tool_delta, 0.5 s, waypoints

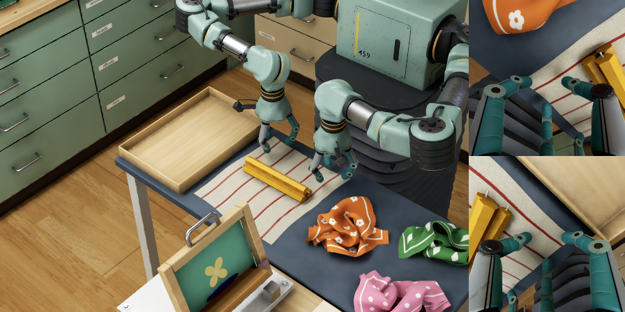R 44 1293 1517, 2 100 1, 54 -2 84, 55, tips 0 -36 147, 31 17 147, -30 17 147. L 181 1291 1388, 1 100 2, -79 2 -61, 54, tips 0 35 147, 30 -18 147, -30 -18 147. Base. Camera 1324, -3 66 75, 100 5 0

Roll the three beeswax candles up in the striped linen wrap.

R494511500497499466506t500498500i502502500m497502500 L495489500502499534507t500503500i503498500m497498500 B500500500
